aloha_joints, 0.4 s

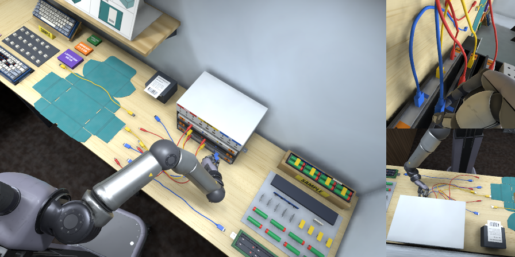R joints 96 23 -38 83 -55 84 -34, 496 -431 73, 77 -29 -57, 35 94 0, 5, tips 12 26 105, 13 50 106, 5 38 53, -8 36 47. Torso joints 834. Base. Camera 81 -431 1130, 44 12 -89, 36 -93 5
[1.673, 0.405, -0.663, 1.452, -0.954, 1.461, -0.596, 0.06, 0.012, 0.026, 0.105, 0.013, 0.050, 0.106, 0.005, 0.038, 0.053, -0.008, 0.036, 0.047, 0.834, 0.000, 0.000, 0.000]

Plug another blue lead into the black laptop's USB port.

[1.681, 0.424, -0.613, 1.537, -0.798, 1.281, -0.526, 0.00, 0.014, 0.037, 0.102, 0.014, 0.042, 0.104, 0.005, 0.038, 0.054, -0.008, 0.036, 0.048, 0.834, 0.000, 0.000, 0.000]
